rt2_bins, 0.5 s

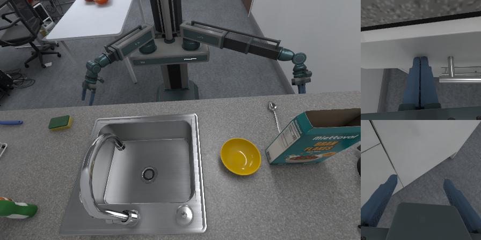R 497 -550 41, 51 -44 -74, -65 -76 0, 80. L 593 792 49, 68 18 -71, 10 -98 -16, 0. Camera 1213 125 836, -55 -6 -83, 1 100 -7

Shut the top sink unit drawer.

0 128 128 128 128 128 128 0 166 128 128 128 128 128 239
